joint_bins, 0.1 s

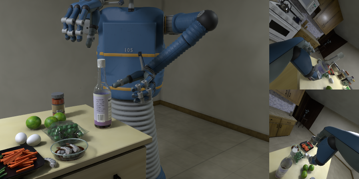R joints 159 -2 26 110 -96 -37 114, 740 -122 394, 33 -9 -94, 91 -24 34, 70, tips 26 27 198, 37 123 200, 7 123 200, -22 123 194. L joints 99 23 40 126 -11 93 36, 681 58 164, 70 -69 -18, -70 -71 0, 120, tips 26 -2 198, 37 -148 200, 7 -148 199, -22 -149 194. Torso joints 383. Camera 1937 237 489, -96 -11 -25, -11 99 0

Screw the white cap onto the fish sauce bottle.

128 128 128 128 128 128 128 116 128 128 128 128 128 128 128 128 128 128 128 128 128 128 128 128 128 128 128 199 128 128 128 128 128 128 128 128 128 128 128 128 128
